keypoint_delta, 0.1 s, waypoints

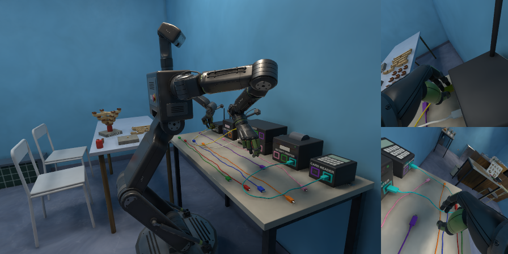R 271 348 870, 11 99 -6, 17 -8 -98, 28, tips 15 25 124, 24 68 125, 6 68 125, -10 40 66, -22 39 60. L 142 398 1606, 15 98 14, 43 7 -90, 8, tips 12 -32 125, 24 -58 126, 2 -53 125, -10 -43 56, -22 -42 51. Base. Camera 444, -1 24 97, 100 5 0

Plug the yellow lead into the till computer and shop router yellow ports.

R501500500498501505501500496t500499500i500501500m500501500r500500499l500500500 L507496502502499508509501494t506470488i497516493m503514493r500500500l501501501 B500500500
